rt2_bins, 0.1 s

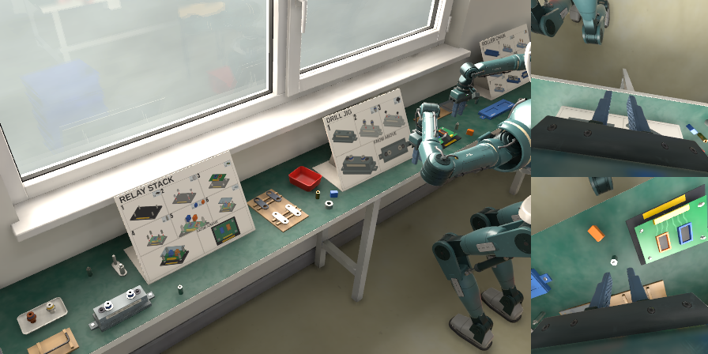R 462 -172 85, 1 1 -100, 15 99 1, 28. L 301 320 131, 0 0 -100, 6 100 0, 28. Base. Camera -556 1715 1229, 63 -48 -61, -61 -79 0

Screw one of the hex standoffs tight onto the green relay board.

0 128 127 126 129 128 132 191 128 128 128 128 128 128 191 128 128 128
